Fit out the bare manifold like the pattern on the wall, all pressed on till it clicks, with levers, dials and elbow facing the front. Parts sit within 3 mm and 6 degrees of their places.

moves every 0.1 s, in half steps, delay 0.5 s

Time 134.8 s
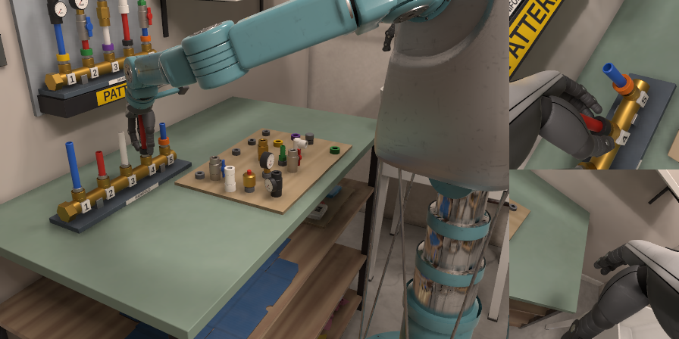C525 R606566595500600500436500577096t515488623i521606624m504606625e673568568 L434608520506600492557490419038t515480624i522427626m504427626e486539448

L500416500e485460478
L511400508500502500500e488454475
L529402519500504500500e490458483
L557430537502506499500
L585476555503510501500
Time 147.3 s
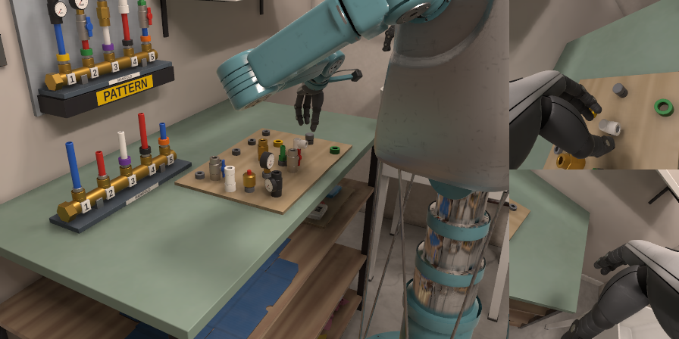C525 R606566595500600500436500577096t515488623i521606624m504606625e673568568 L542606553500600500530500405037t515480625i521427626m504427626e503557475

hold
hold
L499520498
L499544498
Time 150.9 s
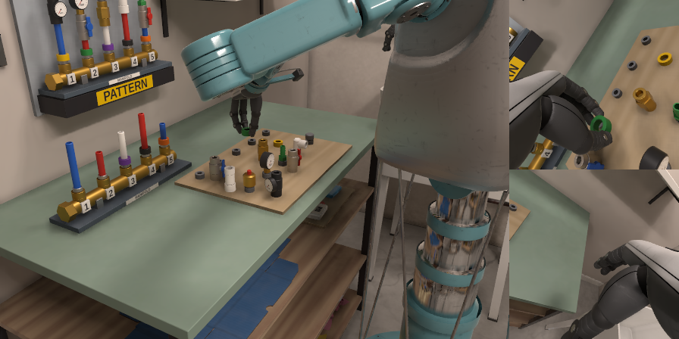C525 R606566595500600500436500577096t515488623i521606624m504606625e673568568 L489599525500600500560500420020t515472625i521436625m504437626e486539435

L374472438500480500500
L376474439500480500500
L374474440499482503500
L377482441499484503500e494488510
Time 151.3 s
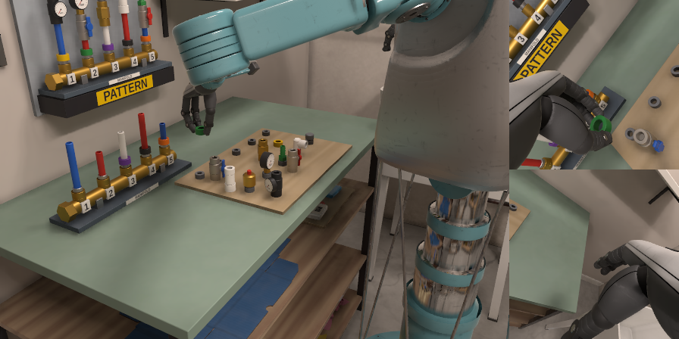C525 R606566595500600500436500577096t515488623i521606624m504606625e673568568 L462593512500600500573500431020t515472625i521436625m504437626e487530424

L390502445500486500500
L411522456500488500500
L445534473
L475532490499496503500
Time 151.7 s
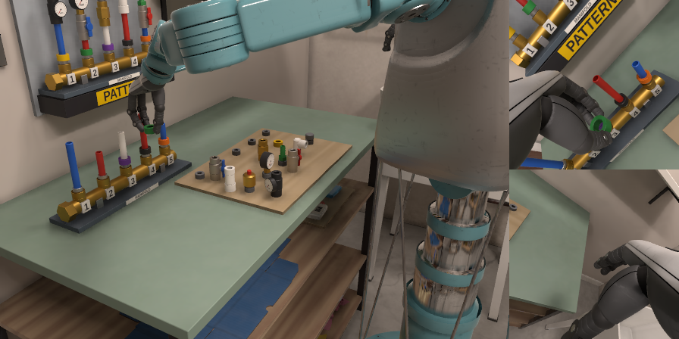C525 R606566595500600500436500577096t515488623i521606624m504606625e673568568 L436587499500600500582500443020t515472625i521436625m504437626e487526420

L495520498
L500508500
hold
hold
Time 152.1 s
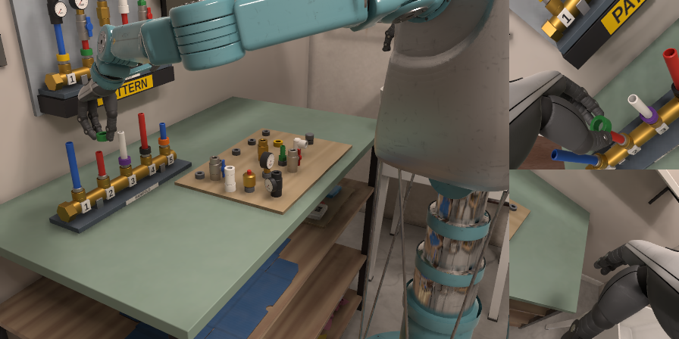C525 R606566595500600500436500577096t515488623i521606624m504606625e673568568 L417590490501600500586499449020t515472625i521436625m504437626e485527425

L502506499
L504510498503500501500
L502514499
L500518500
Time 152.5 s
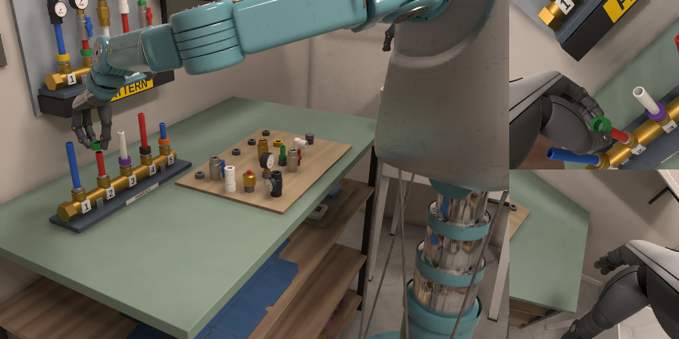C525 R606566595500600500436500577096t515488623i521606624m504606625e673568568 L416593489500600500587500450020t515472625i521436625m504437626e485528426

L500530500
L500540500
L500548500
L500550500
L500540500
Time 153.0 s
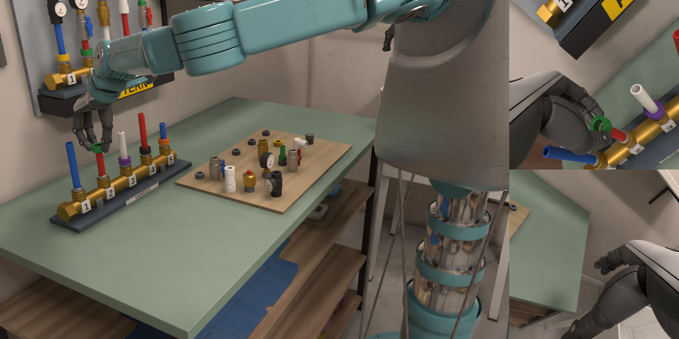C525 R606566595500600500436500577096t515488623i521606624m504606625e673568568 L416595489499600501587501450020t515472625i521436625m504437626e486529425

L502526499
hold
hold
L500500500
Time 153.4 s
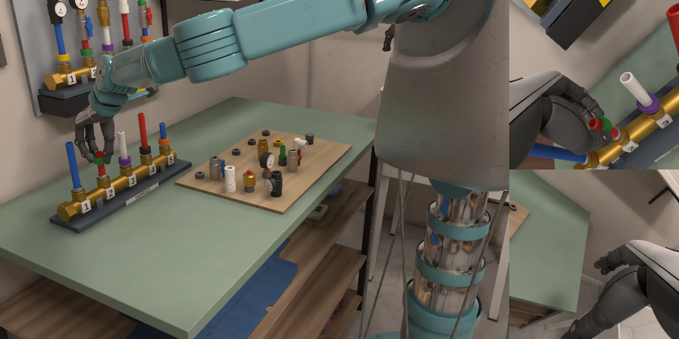C525 R606566595500600500436500577096t515488623i521606624m504606625e673568568 L416604489499600501587501450020t515472625i521437625m504437626e486533428

hold
Lt500490498i500506499m500503499
Lt500497499i500502499m500501499
Lt500501500i500499500m500499500
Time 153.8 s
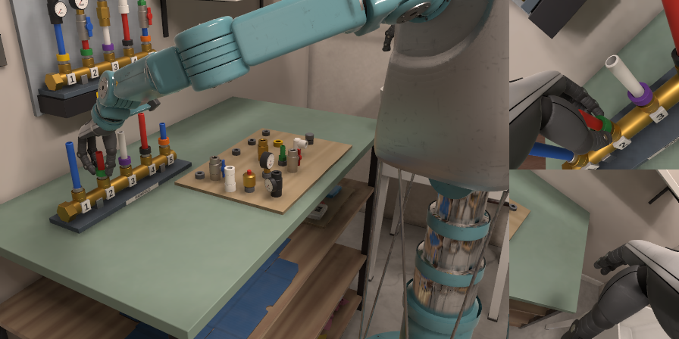C525 R606566595500600500436500577096t515488623i521606624m504606625e673568568 L416609489499600501587501450020t515472625i521436625m504437626e486535429

Lt500501500i500499500m500499500
Lt500502500i500498500m500498500
Lt500502500i500498500m500497500
Lt500505500i500495500m500493500
Lt500505500i500493500m500492500
Li500495500m500495500
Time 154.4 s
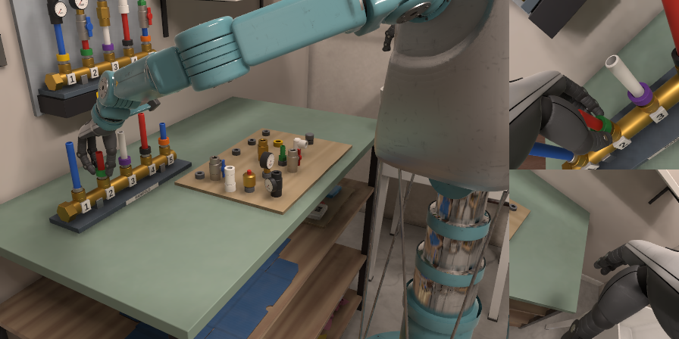C525 R606566595500600500436500577096t515488623i521606624m504606625e673568568 L416609489499600501587501450024t515474625i521435626m504436626e486535429

Lt500501500
hold
hold
L500498500
L500484500
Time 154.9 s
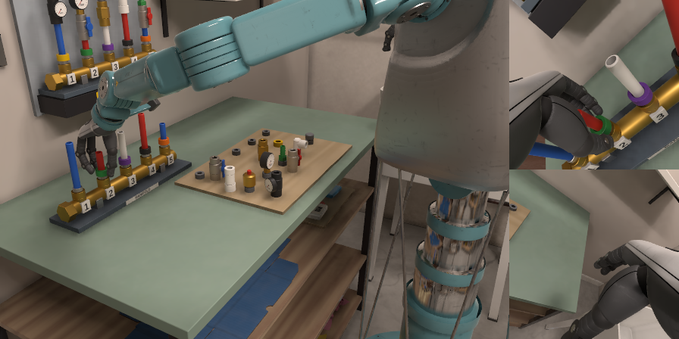C525 R606566595500600500436500577096t515488623i521606624m504606625e673568568 L416609489499600501587501450036t515479625i521428626m504428626e486535429

L500464500
L501432502
L505404506
L525394521
L551402542
L576438564e496478497
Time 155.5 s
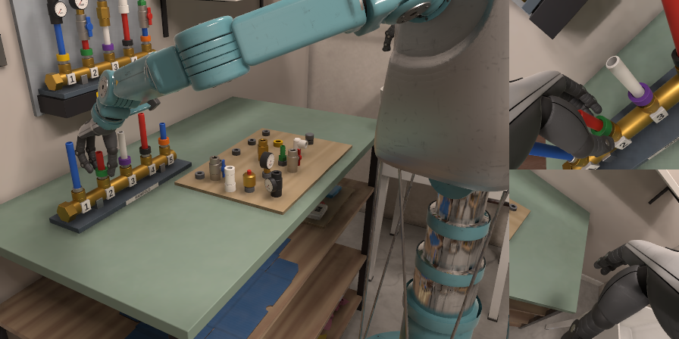C525 R606566595500600500436500577096t515488623i521606624m504606625e673568568 L416606489499600501587501450037t515479625i521427626m504427626e486533428

L594476577
L602506585499500498500
L604518586
L604524584
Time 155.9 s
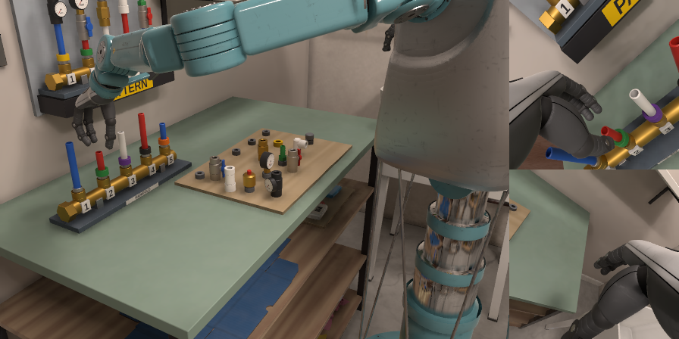C525 R606566595500600500436500577096t515488623i521606624m504606625e673568568 L420587492499600501587501450037t515479625i521427626m504427626e486526423

L604524584e495528560
L602524585e496528572
L602522585
L604522584
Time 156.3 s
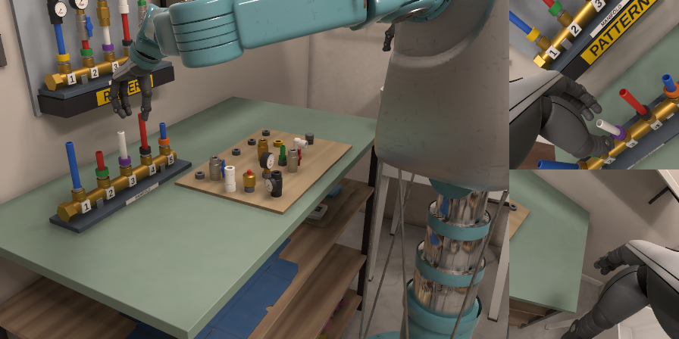C525 R606566595500600500436500577096t515488623i521606624m504606625e673568568 L440583509499600500587501450037t515479625i521427626m504427626e485528428

L604522584
L602522585e522534598
L602524585e530528601
L602522585
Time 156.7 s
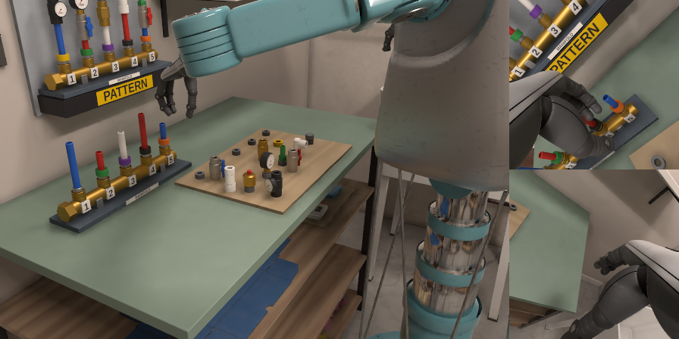C525 R606566595500600500436500577096t515488623i521606624m504606625e673568569 L462587526499600500587501450037t515479625i521427626m504427626e484534442

L603522582499500498500
L602528580
L597536578e566522593
L582546567e564520576
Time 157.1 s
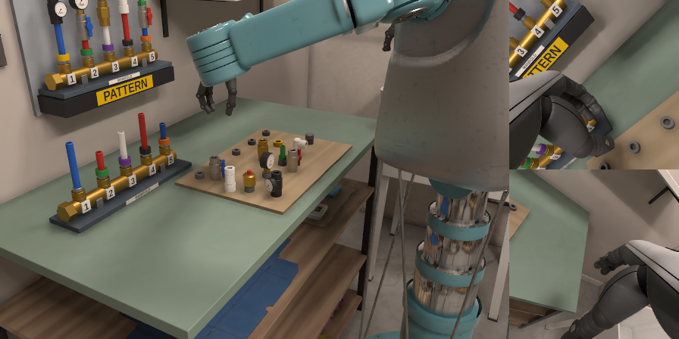C525 R606566595500600500436500577096t515488623i521606624m504606625e672568569 L483592544500600500587501450037t515479625i521427626m504427626e489542463

L561552551e557522555
L535548528e540520528
L514536511e520514510
L504520503
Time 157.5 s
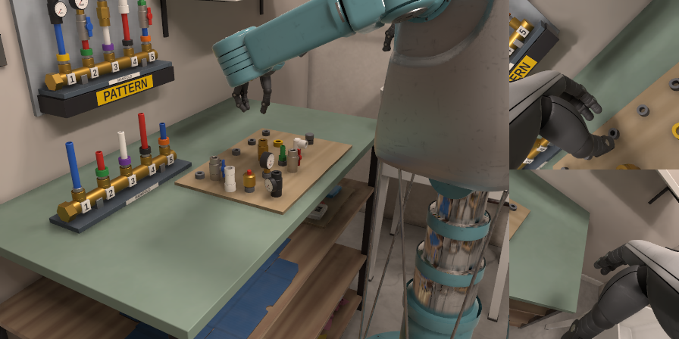C525 R606566595500600500436500577096t515488623i521606624m504606625e673568569 L505598562501600500587499450037t515479625i521427626m504427626e501548483

hold
hold
hold
L497520499
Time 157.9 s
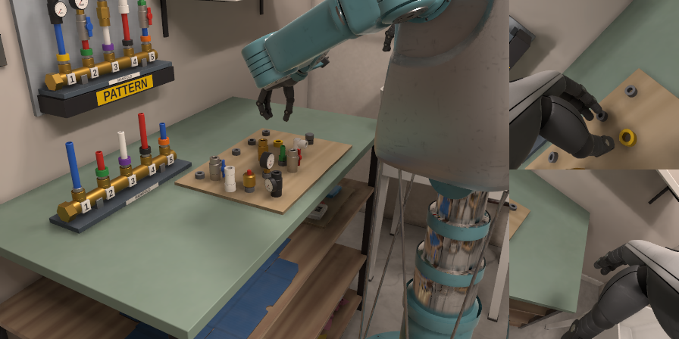C525 R606566595500600500436500577096t515488623i521606624m504606625e673568568 L516608571500600500587500451037t515479625i521427626m504427626e510551491

L497542499
L497562499
L500566500501498502500
L502554499
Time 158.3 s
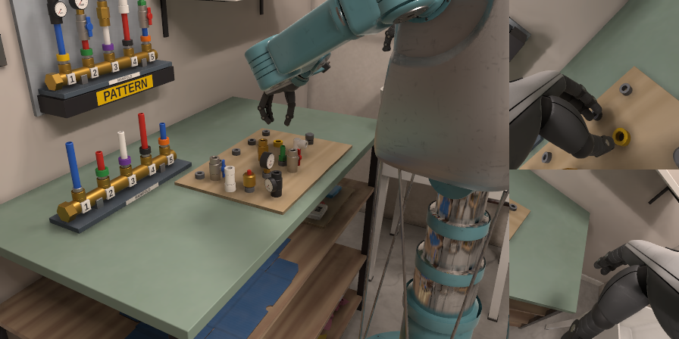C525 R606566595500600500436500577096t515488623i521606624m504606625e673568569 L517609571500600500587500450037t515479625i521427626m504427626e510552491

L500534500t500495500i500504500m501504500
L500516500t500493500i500506500m501506500
L500504500t500493500i500506500m500506500
Lt500494500i500506500m500506500
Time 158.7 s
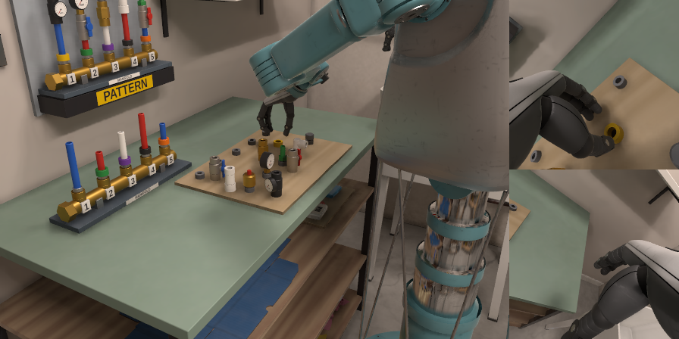C525 R606566595500600500436500577096t515488623i521606624m504606625e673568568 L516621571500600500587500451037t515479625i521427626m504427626e514556491

Lt500494500i500506500m500506500
Lt500499499i500501499m500503499
Lt501494498i499504499
Lt501489497i499506498m500502498
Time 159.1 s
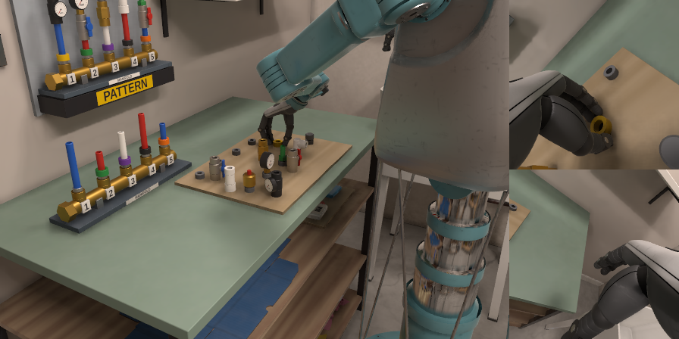C525 R606566595500600500436500577096t515488623i521606624m504606625e673568568 L516625571500600500587500451026t515474625i521433626m504433626e516558491

L500498500t501485496i499508497m500503498
L497484499t501487497i500508498
L490468494m500504499e477484493
L469454472e451478472
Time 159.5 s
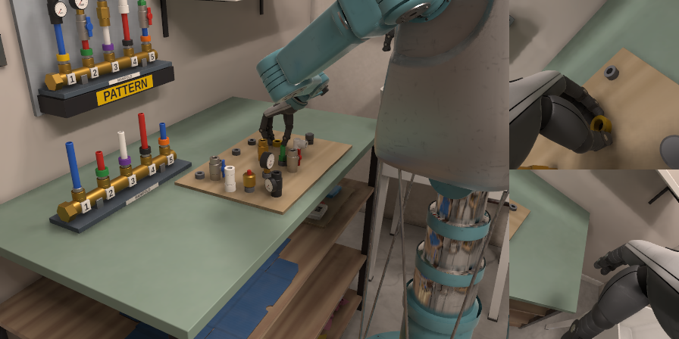C525 R606566595500600500436500577096t515488623i521606624m504606625e673568568 L516625571500600500587500451023t515473625i521435626m504436626e516558491

L442448448500498500500i499509498e433478447
L420448429500494500500e426476427
L409454419499494498500e427474415
L405460414499494498500e435470409
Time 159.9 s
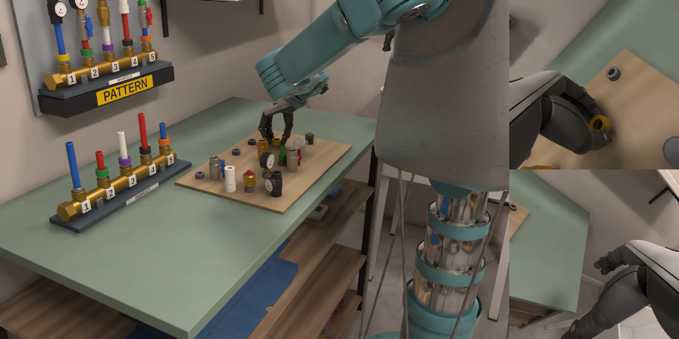C525 R606566595500600500436500577096t515488623i521606624m504606625e673568568 L515622571500600500587500451021t515471624i521435626m504435625e514556490

L405462414500494500500e443468407
L405462414498492501500e453464409
L402462414498492501500e462462410
L403462415500492500500e469458411
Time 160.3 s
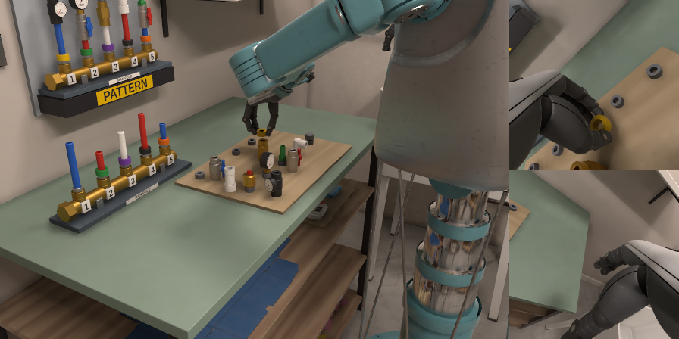C525 R606566595500600500436500576096t515488623i521606624m504606625e673568568 L500611557500600501589501454021t515471625i521435626m504435625e499551476

L405464414499492498500
L405464414499492498500
L403462415500492500500
L402462414498492501500
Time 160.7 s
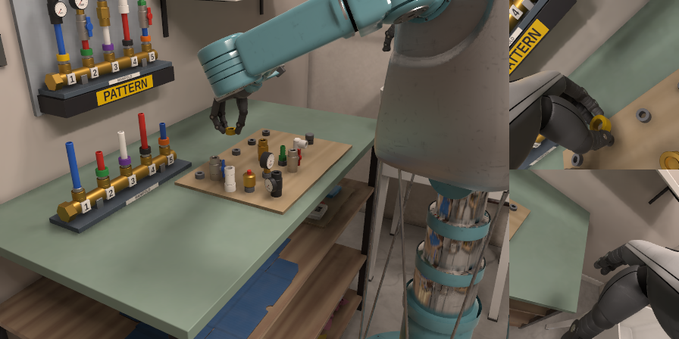C525 R606566595500600500436500577096t515488623i521606624m504606625e673568568 L480603539499600500591501458021t515471625i521435626m504435625e489544456

L402462414498492501500
L405462414500492500500
L405464414500492500500e504460447
L405464414500492500500
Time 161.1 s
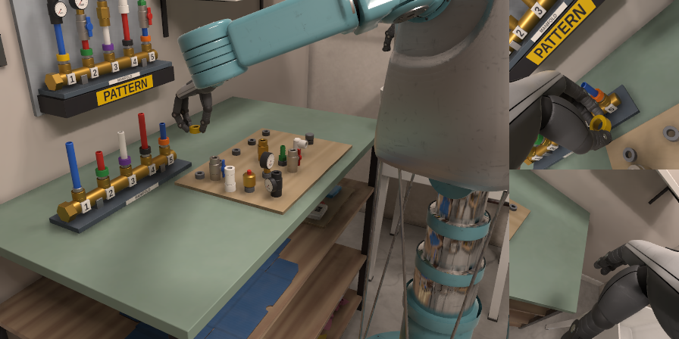C525 R606566595500600500436500577096t515488623i521606624m504606625e673568568 L459595520500600501593500464021t515471625i521435626m504435625e485535438

L403462415501494502500t500488497i500509497
L403464415501494502500
L405468416498494501500
L413480424498494501500
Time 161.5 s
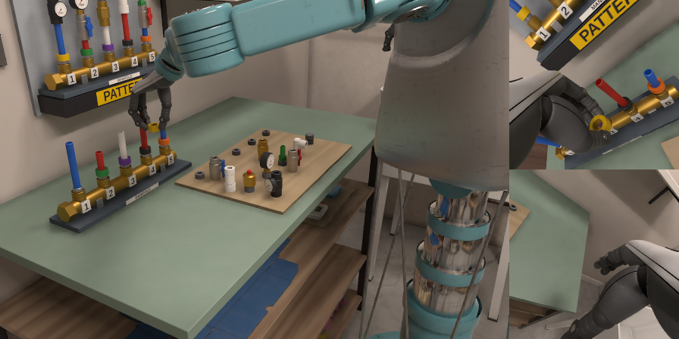C525 R606566595500600500436500577096t515488623i521606624m504606625e673568568 L439587502500600500595500469021t515471625i521435626m504435625e485527425

L428494437
L454510458
L477520480
L493514494
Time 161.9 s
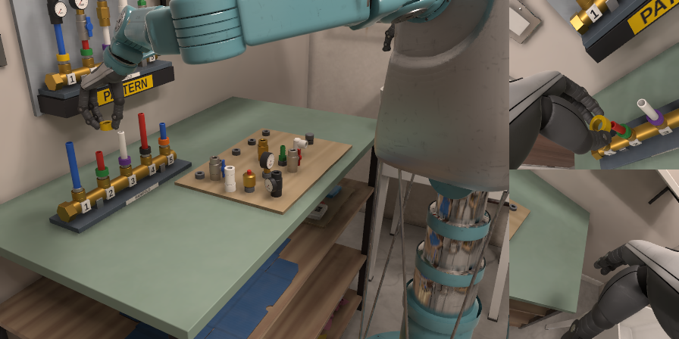C525 R606566595500600500436500577096t515488623i521606624m504606625e673568568 L418580484500600500596500473021t514471625i521436625m504435625e486523420

L499506498
hold
L500500500
L500500500
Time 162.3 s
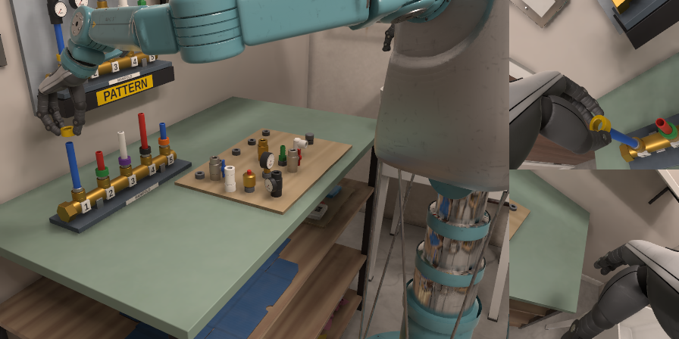C525 R606566595500600500436500577096t515488623i521606624m504606625e673568568 L407581474500600500597500475021t514471625i521436625m504435625e486523421

L504504500503500501500
L506508499
hold
hold
hold
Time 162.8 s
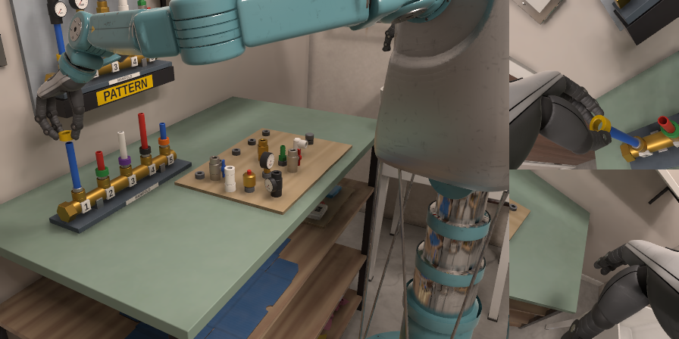C525 R606566595500600500436500577096t515488623i521606624m504606625e673568568 L407582474500600500597500475021t514471625i521436625m504435625e486524421

L501500502
L501500502499500498500
L501504502
L500508500
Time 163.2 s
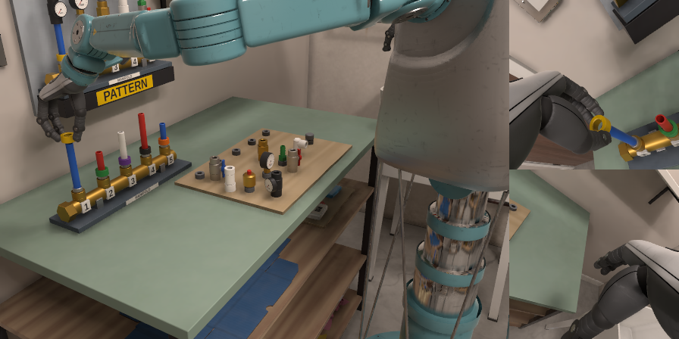C525 R606566595500600500436500577096t515488623i521606624m504606625e673568568 L408583474499600501597501475021t514471625i521436625m504435625e486524420

L500510500
L500512500
L500524500
L500544500499500498500
L500566500498500492500
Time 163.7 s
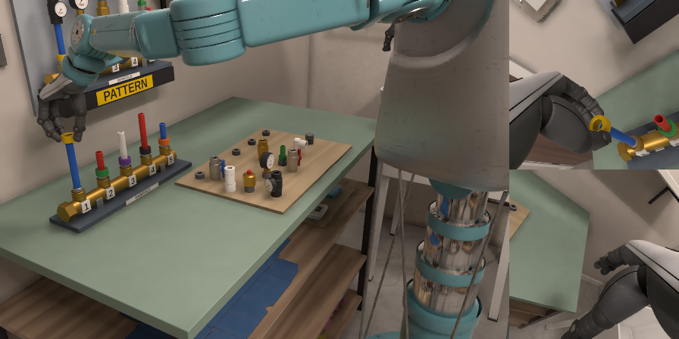C525 R606566595500600500436500577096t515488623i521606624m504606625e673568569 L408583474500600500597500475021t514471625i521436625m504435625e486524420

L498580501497500488500e492530544
L498580501497500488500e493528547
L499566503498500490500
L500546500
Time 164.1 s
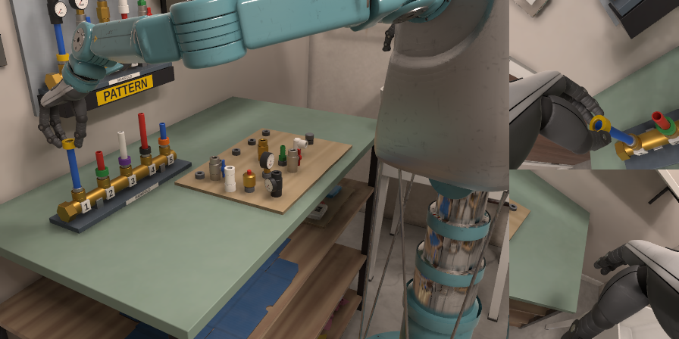C525 R606566595500600500436500577096t515488623i521606624m504606625e673568568 L408589474500600500597500475021t514471625i521436625m504435625e486526422

L500528500t502488497
L500514500
hold
hold
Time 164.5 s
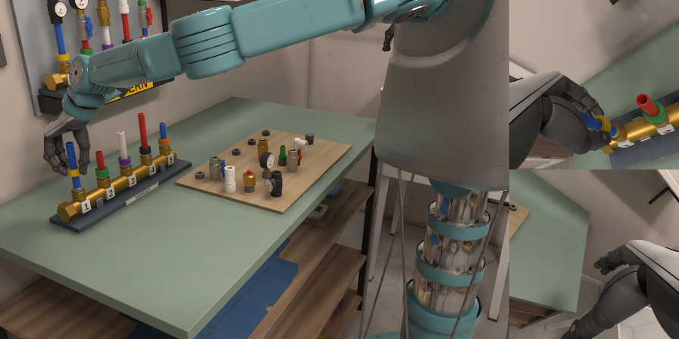C525 R606566595500600500436500577096t515488623i521606624m504606625e673568568 L408604474509600498596491475021t514471624i521436625m504435625e485532431

Lt502491498i499506498m500503499
Lt501497500i500502500m500501500
Lt500501500i500499500m500499500
Lt500501500i500499500
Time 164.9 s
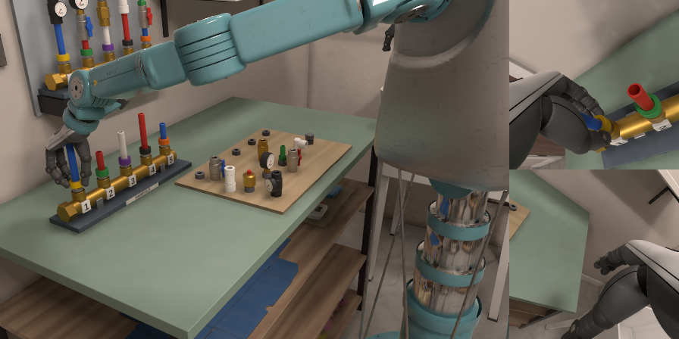C525 R606566595500600500436500577096t515488623i521606624m504606625e673568568 L408608474509600498596491475021t514471625i521436625m504435625e485534433

Lt500502500i500498500m500498500
Lt500502500i500498500m500497500
Lt500505500i500495500m500494500
Lt500506500i500494500m500494500
Lt501504500i500496500
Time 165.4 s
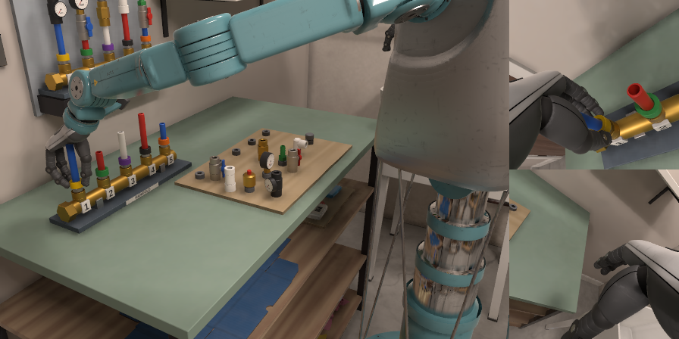C525 R606566595500600500436500577096t515488623i521606624m504606625e673568568 L408608474509600498596491475024t514473625i521434626m504434626e485534433

hold
hold
hold
L500498500
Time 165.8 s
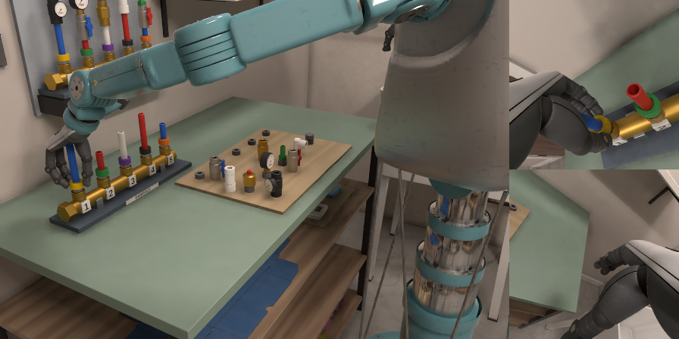C525 R606566595500600500436500577096t515488623i521606624m504606625e673568568 L408608474509600498596491475032t514476625i521430626m504430626e485534433

L500484500
L500464500
L500430500
L503402501
L517388508
L539394517t500498500i500502500m501502500
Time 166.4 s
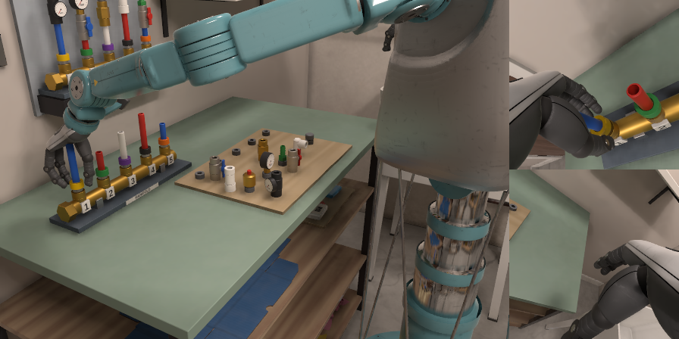C525 R606566595500600500436500577096t515488623i521606624m504606625e673568568 L408608474509600498596490475037t515479625i521427626m504427626e485533432

L576434535500502500500
L605480550
L619512557501502502500
L621526556501502502500
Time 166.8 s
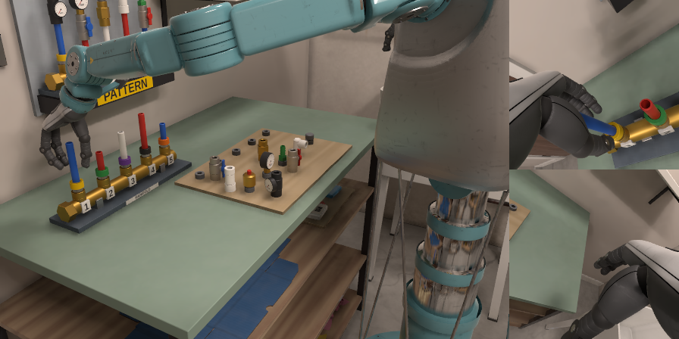C525 R606566595500600500436500577096t515488623i521606624m504606625e673568568 L408592474509600498596491475037t515479625i521427626m504427626e485526425

L624530557501504502500
L624530557e496508511
L622530558500504500500
L620528558501504502500
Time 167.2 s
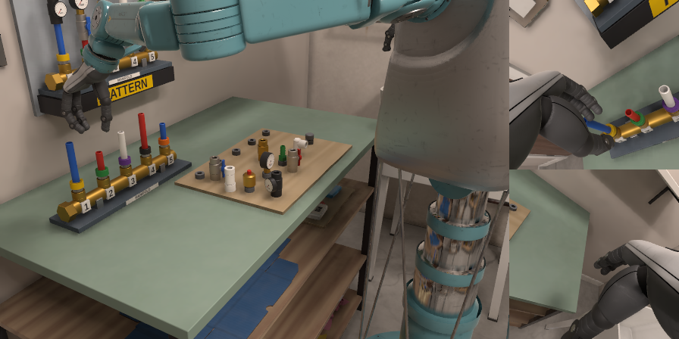C525 R606566595500600500436500577096t515488623i521606624m504606625e673568568 L426580482508600498596492474033t515477625i521429626m504429626e487522417

L622530558
L621528556501502502500
L619528557501504502500
L621530556501504502500e500554580
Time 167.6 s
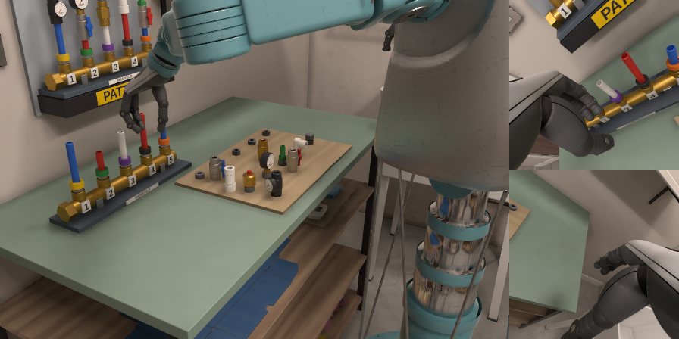C525 R606566595500600500436500577096t515488623i521606624m504606625e672569569 L451586494505600498596494472033t515477625i521429626m505429626e487524418

L621528556501502502500e507556594
L621528556501502502500e517562602
L619530557499504503500e530566605
L614534555e542562604
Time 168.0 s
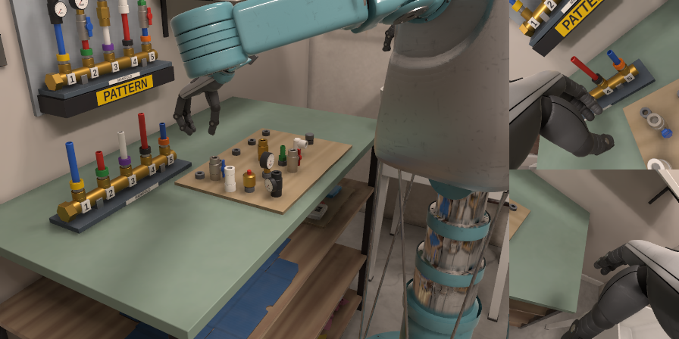C525 R606566595500600500436500577096t515488623i521606624m504606625e672568569 L477592506503600499595497470033t515477625i521429626m505429626e486533430

L602538547501502502500e546554589
L584542538
L553538524
L523530511
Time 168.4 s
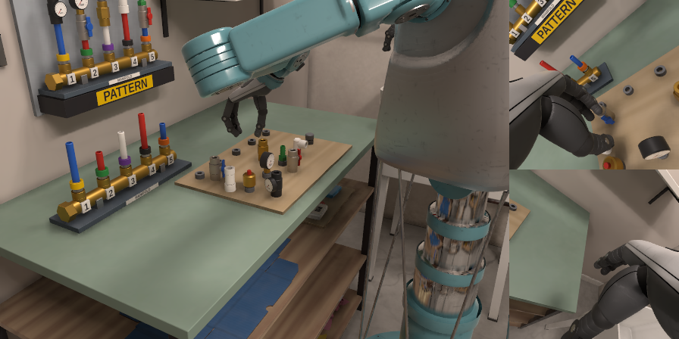C525 R606566595500600500436500577096t515488623i521606624m504606625e672568569 L503598518501600500595499468033t515477625i521429626m505429626e489546451

L508518503
hold
hold
hold
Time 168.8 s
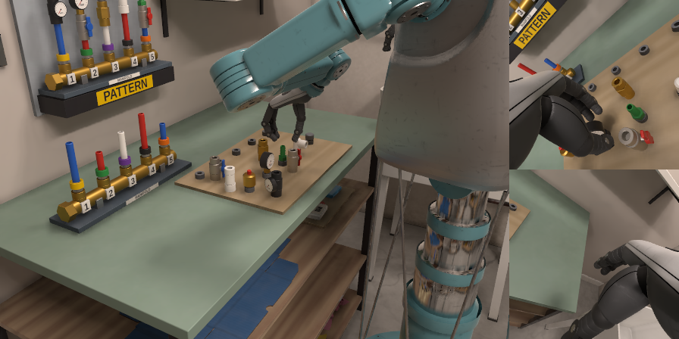C525 R606566595500600500436500577096t515488623i521606624m504606625e673568568 L523606528500600500594500467033t515477625i521429626m505429626e498556466

L497512499
L496526500500502500500
L496528500
L498522501t500496500i500504500m500503500
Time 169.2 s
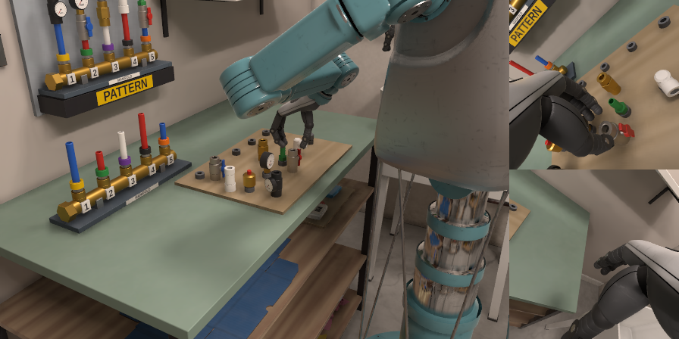C525 R606566595500600500436500577096t515488623i521606624m504606625e673568568 L524610528500600500594500467033t515477625i521429626m505429626e499558466

L500512500t500494500i500506500m500506500
Lt500494500i500506500
Lt500494500i500507500m500506500
Lt500500499i500507500m500506500
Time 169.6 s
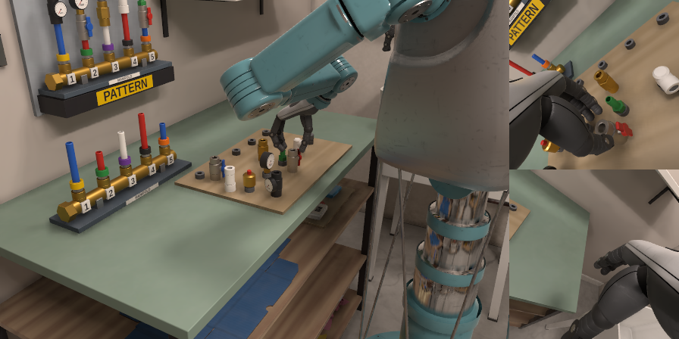C525 R606566595500600500436500577096t515488623i521606624m504606625e673568568 L524613529500600500594500466033t515477625i521429626m505429626e500559465

Li500505500m500506500
Li500501499m500506499
Lt501493499i499504499m500500499
Lt501486497i499506498m500500499
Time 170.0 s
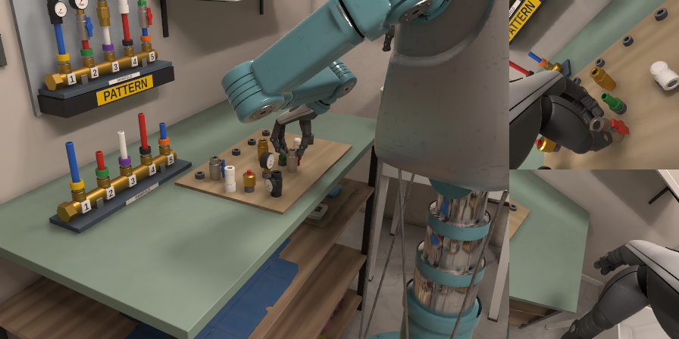C525 R606566595500600500436500577096t515488623i521606624m504606625e673568568 L524615528500600500594500466021t515471625i521436626m505435626e500559465

Lt501485497i499507498m500501499
L500496500t501488497i500508497
L500484500500502500500m500504498
L496466500502506499500e485482501
